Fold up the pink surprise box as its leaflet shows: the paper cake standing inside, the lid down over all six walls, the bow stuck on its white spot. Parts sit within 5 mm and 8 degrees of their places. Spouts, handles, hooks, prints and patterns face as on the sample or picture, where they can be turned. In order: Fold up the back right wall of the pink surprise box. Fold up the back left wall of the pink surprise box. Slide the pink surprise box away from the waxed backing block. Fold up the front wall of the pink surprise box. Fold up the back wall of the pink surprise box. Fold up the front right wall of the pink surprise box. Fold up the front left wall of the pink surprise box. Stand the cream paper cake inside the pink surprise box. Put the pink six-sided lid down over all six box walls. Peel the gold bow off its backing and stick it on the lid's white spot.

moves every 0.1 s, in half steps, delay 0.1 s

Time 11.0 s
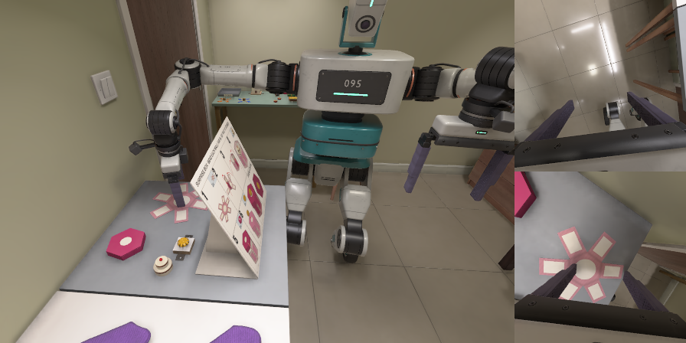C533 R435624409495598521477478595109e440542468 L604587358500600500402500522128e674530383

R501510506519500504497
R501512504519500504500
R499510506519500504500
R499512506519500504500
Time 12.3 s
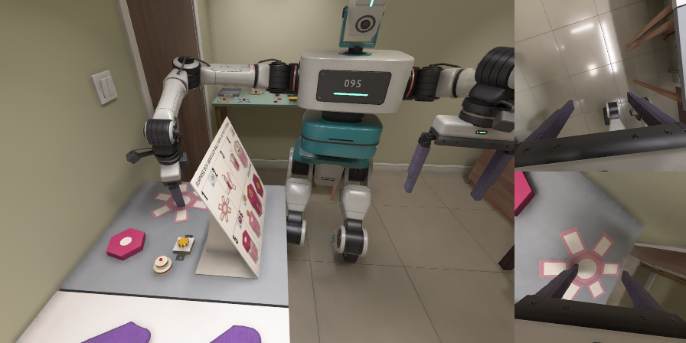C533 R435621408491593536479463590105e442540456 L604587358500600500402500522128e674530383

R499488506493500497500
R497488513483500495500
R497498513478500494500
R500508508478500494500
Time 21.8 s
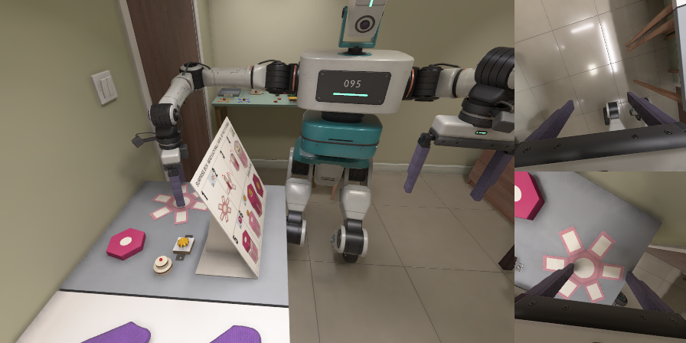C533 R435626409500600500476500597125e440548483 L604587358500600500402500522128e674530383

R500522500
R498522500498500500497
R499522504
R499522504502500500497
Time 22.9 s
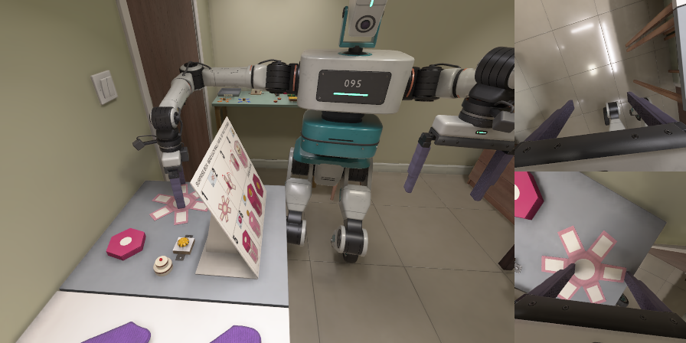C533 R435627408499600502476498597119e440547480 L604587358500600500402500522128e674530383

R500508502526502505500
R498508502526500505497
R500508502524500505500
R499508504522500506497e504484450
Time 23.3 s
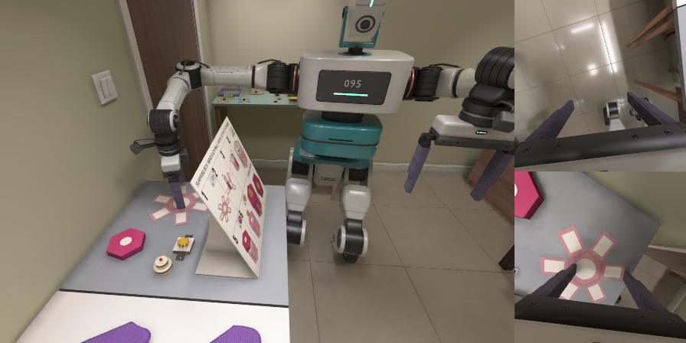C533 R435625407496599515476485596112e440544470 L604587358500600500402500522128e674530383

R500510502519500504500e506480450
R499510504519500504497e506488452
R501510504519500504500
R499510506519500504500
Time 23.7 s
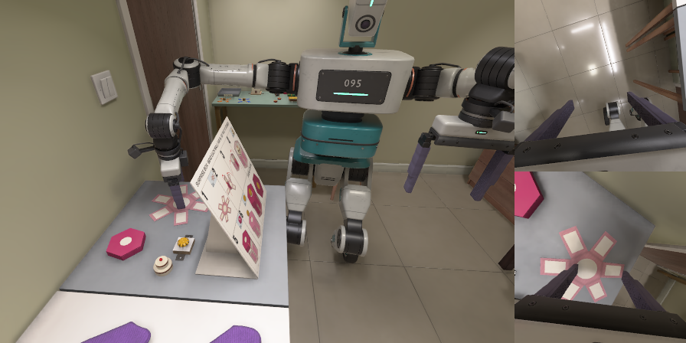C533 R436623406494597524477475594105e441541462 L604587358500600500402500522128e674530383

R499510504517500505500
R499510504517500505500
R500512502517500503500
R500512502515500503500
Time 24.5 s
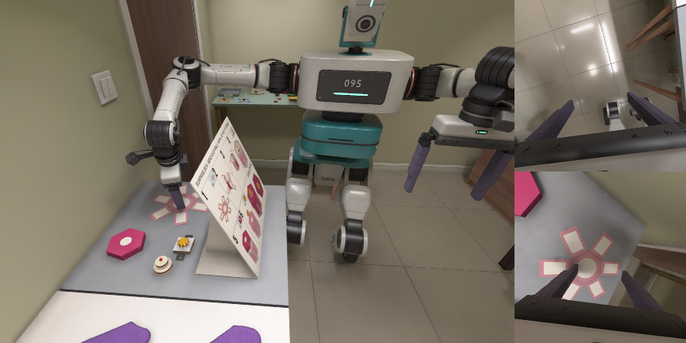C533 R436621405491593536478463590104e443539454 L604587358500600500402500522128e674530383

hold
R499516504506500501506
R500504502
R500492500504500499524
R499488506493500497500
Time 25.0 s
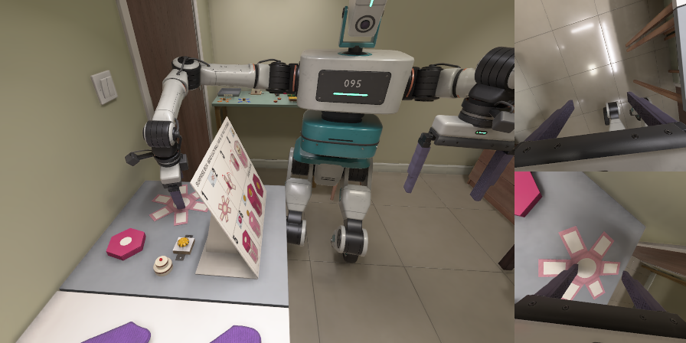C533 R436621405491593536478463590106e443539454 L604587358500600500402500522128e674530383

R497488515481500496500
R497498513476500495500
R498508509478500494500
R499514506474500493500
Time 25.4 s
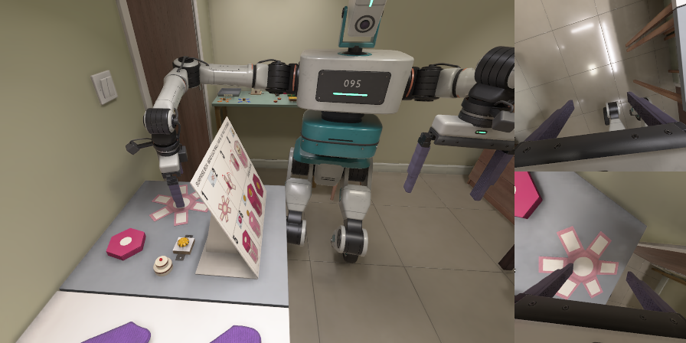C533 R435620408495598522477478595128e440542467 L604587358500600500402500522128e674530383

R498516509468500492500
R498514509472502494500
R499510504481500496500
R500506502489500496500
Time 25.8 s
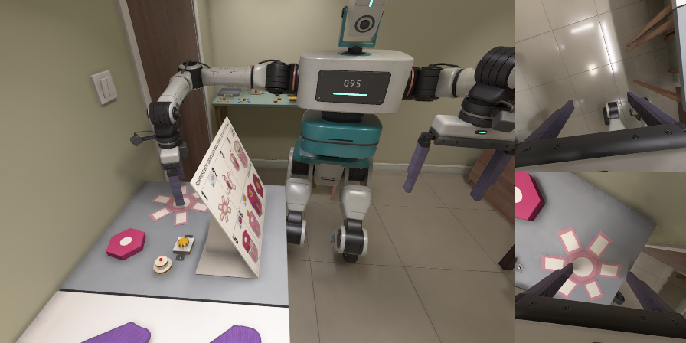C533 R435623409499600502476498597128e440547483 L604587358500600500402500522128e674530383

hold
R500500500500500500500
hold
hold
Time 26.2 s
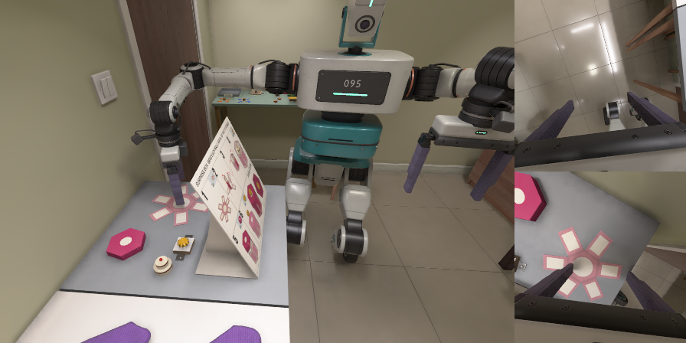C533 R435623409500600500476500597128e440548484 L604587358500600500402500522128e674530383

hold
R499510494500500500497
R500518490500498500500
R500520492
R500520498500500500497
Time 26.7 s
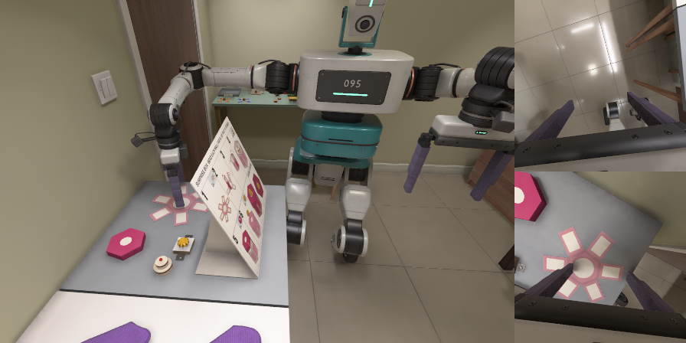C533 R435625408500600500476500597125e440547482 L604587358500600500402500522128e674530383

R500522500
R500522500500500500497
R500524502
R500524502502500500497
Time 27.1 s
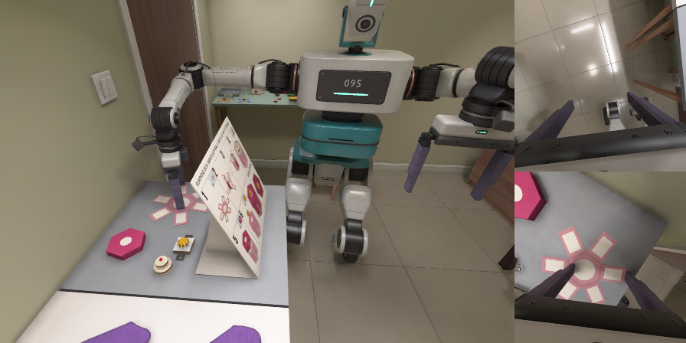C533 R435627408500600499476501597121e440547482 L604587358500600500402500522128e674530383

hold
hold
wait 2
R500520502511500502500
R500514502517500503500
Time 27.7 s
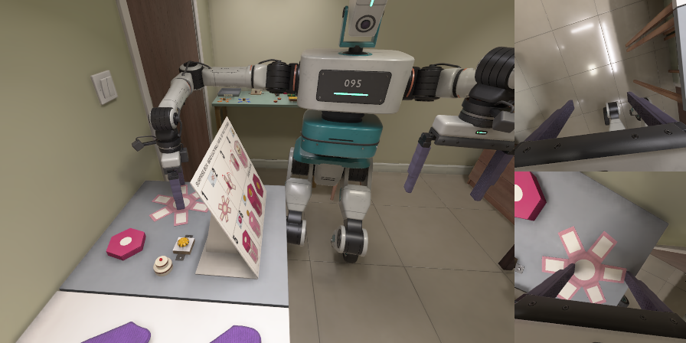C533 R435627407499600500476499597121e440547481 L604587358500600500402500522128e674530383

R500510502524500505500
R500508502528500506500
R500508502526500505497e502476434
R500510502524500505497
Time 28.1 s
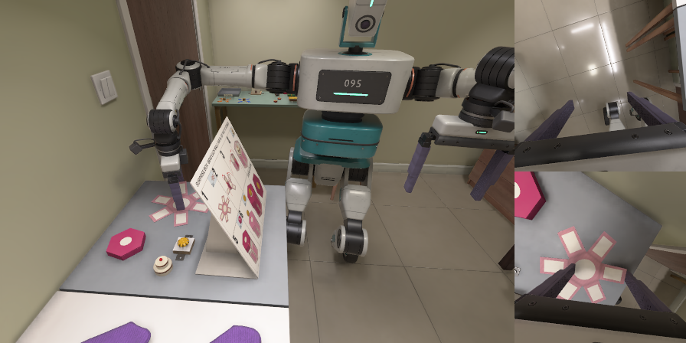C533 R435625407496599513476486596118e440543471 L604587358500600500402500522128e674530383

R500510502522500506500
R502512500519500504497
R502512500519500504497
R502512500517500505497
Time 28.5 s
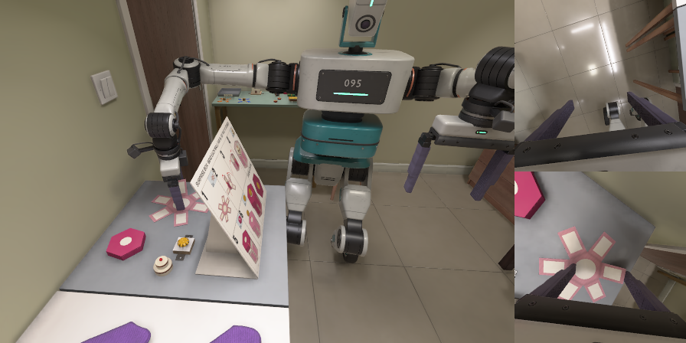C533 R435623406494597523476476594115e441541463 L604587358500600500402500522128e674530383

R502514500517500503497
R500514500515500503497
R500516500515500503497
R502516500515500503497
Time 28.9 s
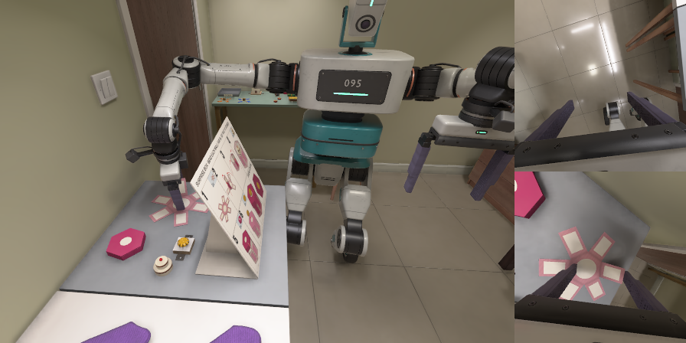C533 R436622405492595532477467592110e442539456 L604587358500600500402500522128e674530383

R500516502513500501497
R500518502511500502497
hold
R499520504504500501497
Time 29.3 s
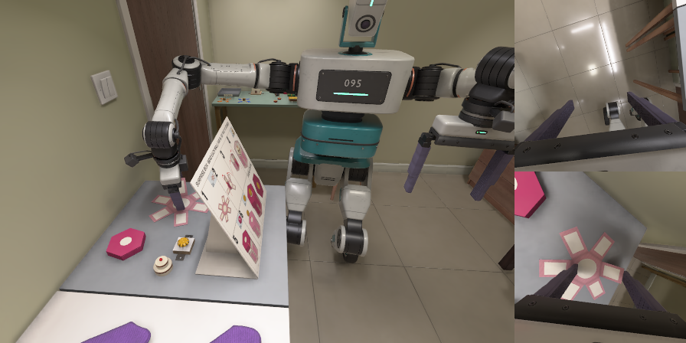C533 R436621404490593537477462590107e444538452 L604587358500600500402500522128e674530383

hold
R499522506
R499522506502500500516
R501520504
hold
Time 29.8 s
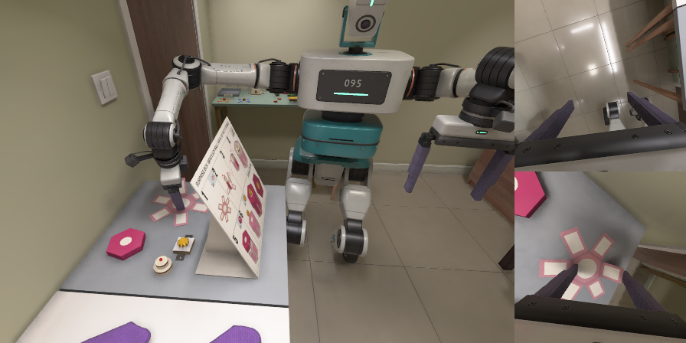C533 R436621405490592537477461589111e444538452 L604587358500600500402500522128e674530383

R499518504
R499518504500500498500
R499520506489500496500
R498522509478500492497
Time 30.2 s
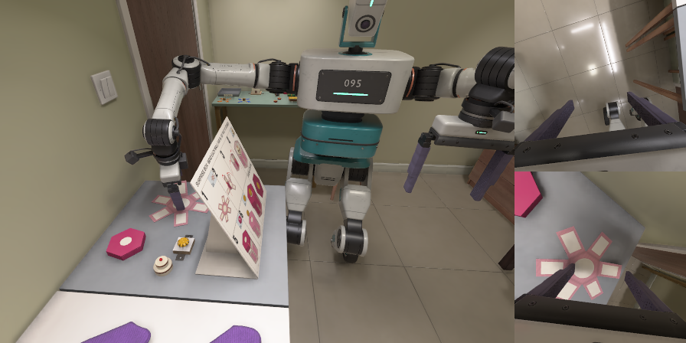C533 R435621406491594532477467592121e442539457 L604587358500600500402500522128e674530383

R500518508472502492500
R499514506470502492500
R500516500470500492500
R503520493470500492500
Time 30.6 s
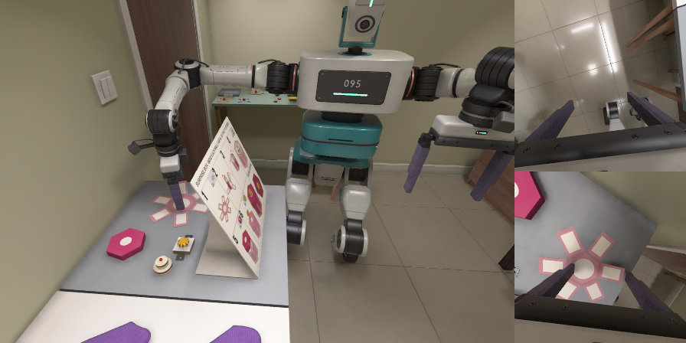C533 R435625407498600509476490597117e440544474 L604587358500600500402500522128e674530383

R503516493480500494500
hold
R500506500498500500500
R500510500500500500497 L500502500
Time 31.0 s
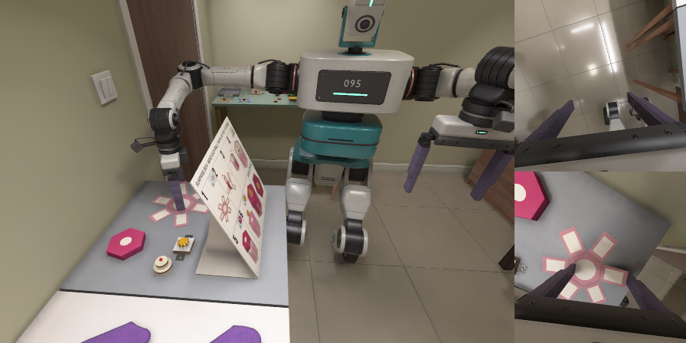C533 R436627406500600500476500597117e440546480 L604587358500600500402500522128e674530383

R500516502500500500500
R500522502502500500497
R499524504
R499524504504500501497
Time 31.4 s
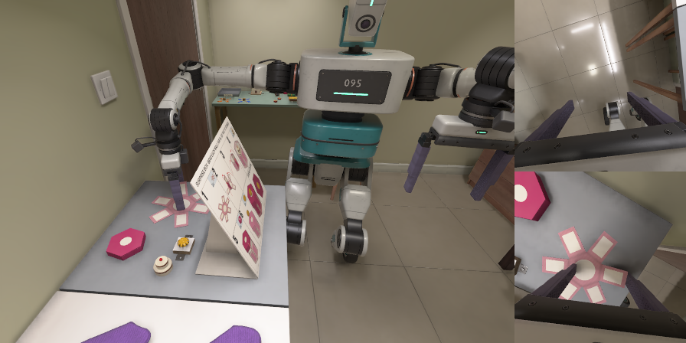C533 R436627406500600499475501597113e440546480 L604587358500600500402500522128e674530383

R498518502511500502500
R500514500519500504500
R500512500522500506497
R500512502521500504497
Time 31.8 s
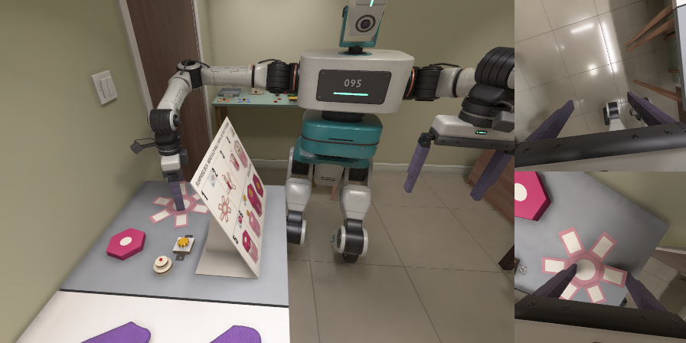C533 R436626405498600506475493597111e440545474 L604587358500600500402500522128e674530383

R500512502521500504500
R500512500519500504497
R500514500517500505497
R500514500515500503497
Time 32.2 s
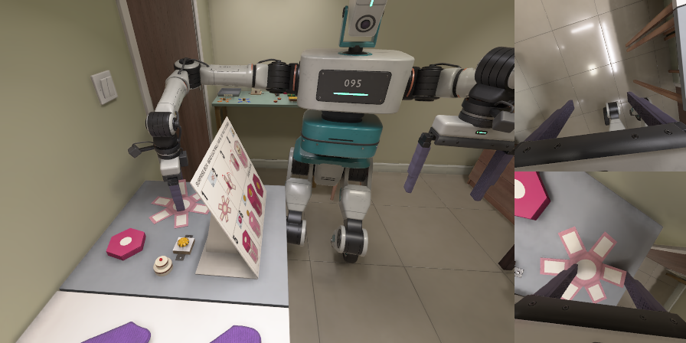C533 R436624404495599516476483596106e440542466 L604587358500600500402500522128e674530383

R500516500515502503497
R502516500515500503497
R500516500515500503497
R500516500513500503497
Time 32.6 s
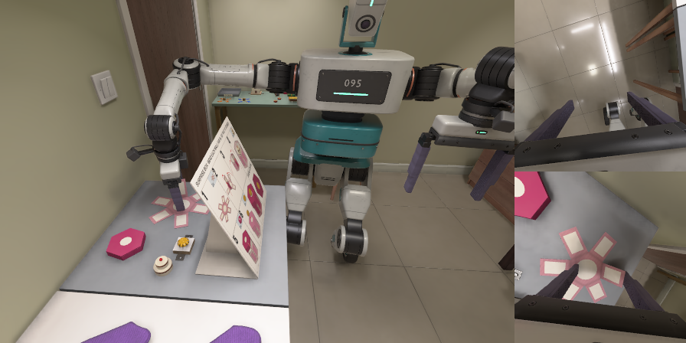C533 R436623403494597524476476594101e441541460 L604587358500600500402500522128e674530383

R500518500513500501497
R500518500511500502497
R500518502511500502497
R500518502513500503497
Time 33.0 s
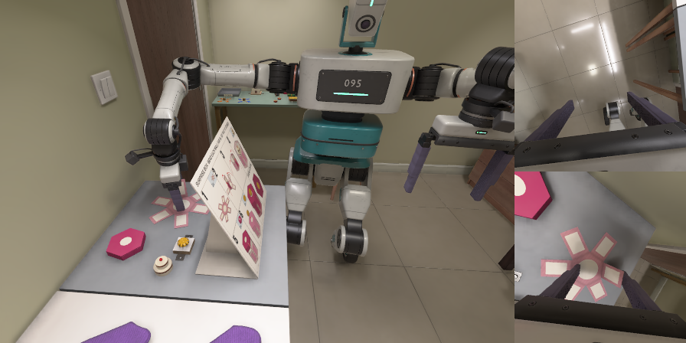C533 R436623402493596528476471593094e442540456 L604587358500600500402500522128e674530383

R500516502513500503497
R500516502513500501497
R501516504513500501497
R499516504513500503497
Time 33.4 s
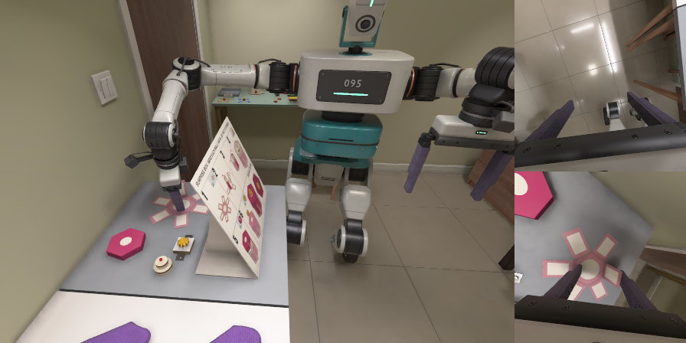C533 R437623401492594533477466591086e443540451 L604587358500600500402500522128e674530383

R499516504513500503497
R499516506
R499518506509500502500
R499518506508500500500
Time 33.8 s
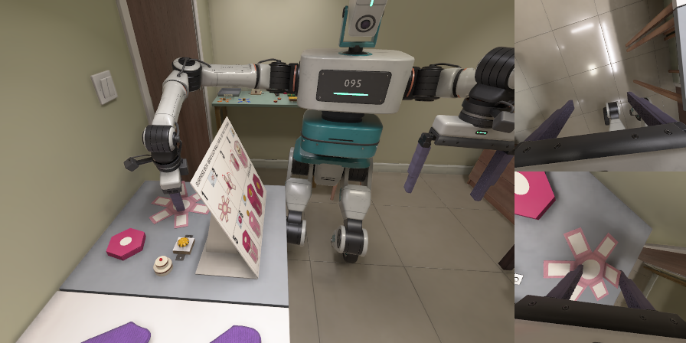C533 R437622400490593536477463590082e444539449 L604587358500600500402500522128e674530383

hold
hold
R500518500504500501491
R503518493502500500481
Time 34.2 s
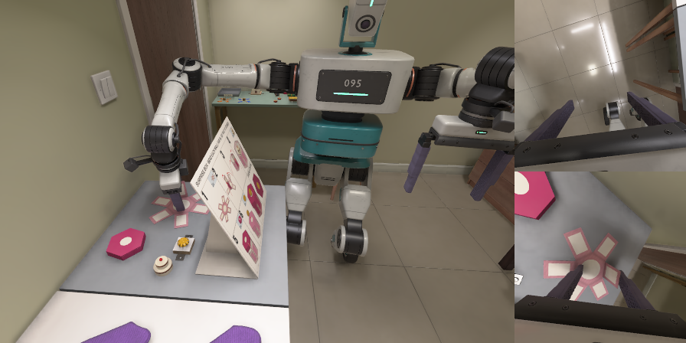C533 R437622400491593536477463590081e445539448 L604587358500600500402500522128e674530383

R502520489500500500500
R503522487498500498473
R505524483
R503518495502502500484
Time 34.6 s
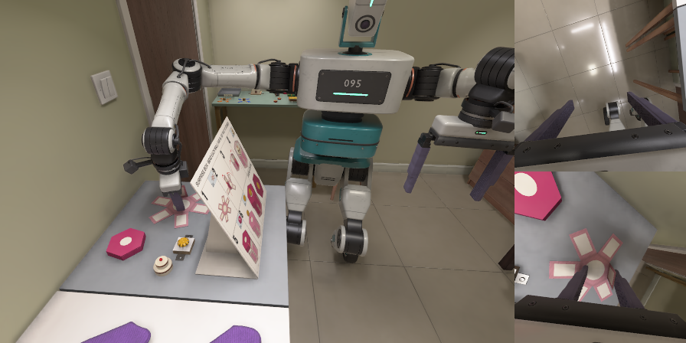C533 R438624398491594534477465591053e445540447 L604587358500600500402500522128e674530383

R503516493498500500500
R501518496496500499494
R501518494487500497500
R501520496480500494500
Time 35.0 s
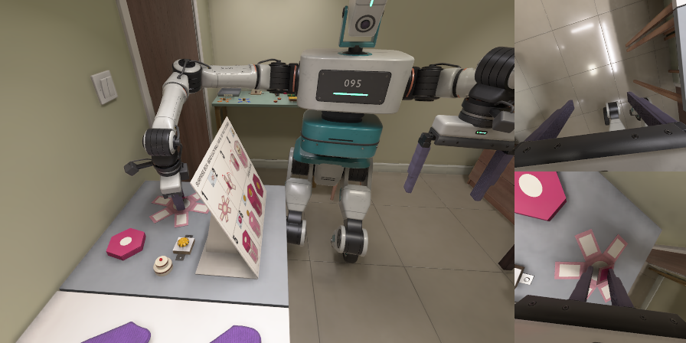C533 R438625396492595529476470593036e444540449 L604587358500600500402500522128e674530383

R501520496480500494500
R501518496480502494506
R502512491474502493500
R501506494470500492500
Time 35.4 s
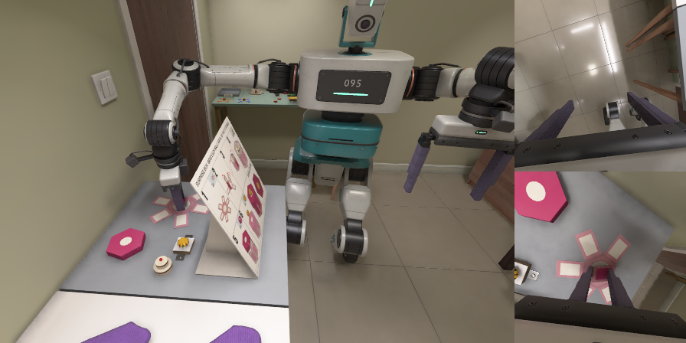C533 R438626395497599512476488596037e441542461 L604587358500600500402500522128e674530383

R501508496474500493500
R502506498480500494500
R502508498
hold
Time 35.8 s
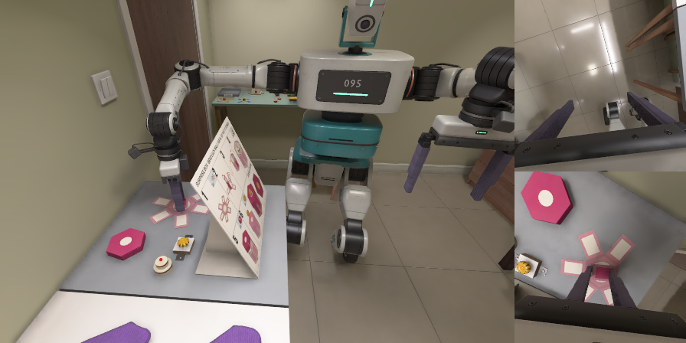C533 R438626395501600497475503597041e440544470 L604587358500600500402500522128e674530383

hold
hold
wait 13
R500510500500500500500
R500510502511500504500
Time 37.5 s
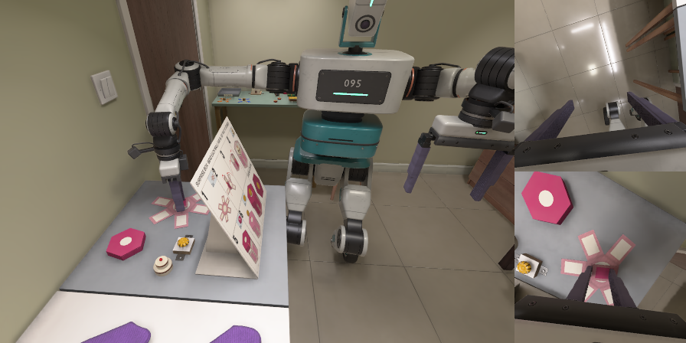C533 R438626394501600498475502597041e440544470 L604587358500600500402500522128e674530383

R498510502524500505500
R500510502530500506500
R500508502526500507513
R499510506519500504500
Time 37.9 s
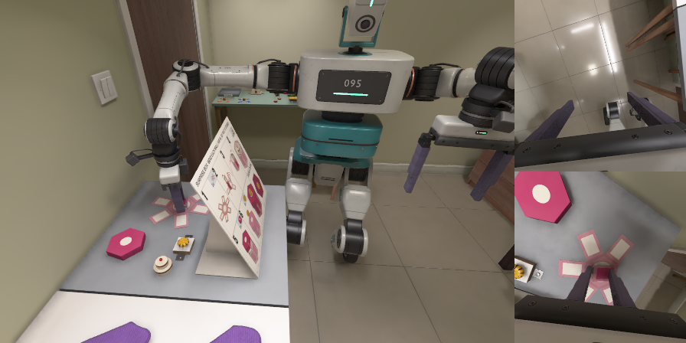C533 R438626394496599515476484596041e442542457 L604587358500600500402500522128e674530383

R497510515511500502529
R497514513498500500500
R494518520493500497516
R493518526489500496500
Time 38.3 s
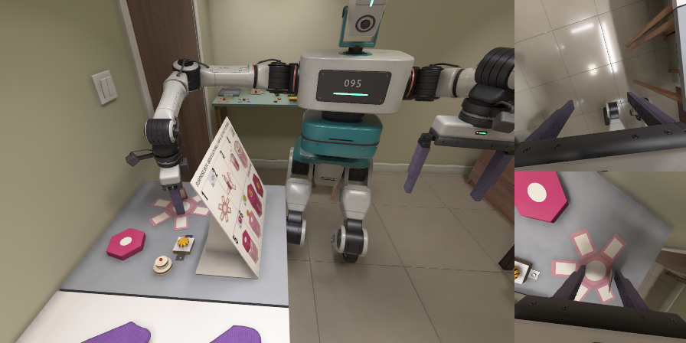C533 R438625398496599514476485596085e441542461 L604587358500600500402500522128e674530383

R496516519485500495500
R495498524489502496500
R494476522493502497500
R497448513496500499500
